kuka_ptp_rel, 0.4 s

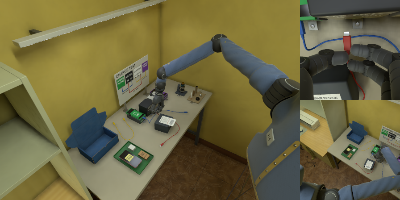R joints 106 67 -129 97 -55 5 -121, 726 -576 59, 13 10 -99, -49 -86 -15, 0, tips 0 -14 158, 15 10 160, -15 7 159. Torso joints 747. Base. Camera 502 498 1047, 19 -76 -62, -98 -21 -4

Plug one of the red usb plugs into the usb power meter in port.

PTP_REL {A1 -4.63, A2 -0.45, A3 5.00, A4 -1.58, A5 -0.79, A6 -0.65, A7 -0.28}
SET_torso({t1 -4.2})
